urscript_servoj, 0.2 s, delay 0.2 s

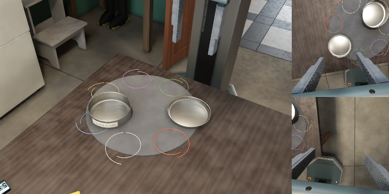R joints 104 28 -90 84 -78 97 -123, 665 -147 286, 0 0 -100, 0 -100 0, 128. L joints 107 48 -100 93 -78 93 -128, 634 325 247, -1 0 -100, 13 -99 0, 82. Torso joints 710. Camera 1151 632 615, -55 -49 -68, -67 75 1
servoj([1.8146, 0.4852, -1.5743, 1.4737, -1.3683, 1.7005, -2.1402]) # right
rq_move(0) # right
servoj([1.8697, 0.8388, -1.7405, 1.6295, -1.3671, 1.6176, -2.2291]) # left
rq_move(93) # left
set_torso([0.710])

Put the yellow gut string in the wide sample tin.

servoj([1.8149, 0.4875, -1.5738, 1.4763, -1.3678, 1.7007, -2.1396]) # right
servoj([1.7682, 0.6149, -1.7672, 1.5224, -1.4077, 1.4932, -1.9339]) # left
rq_move(140) # left
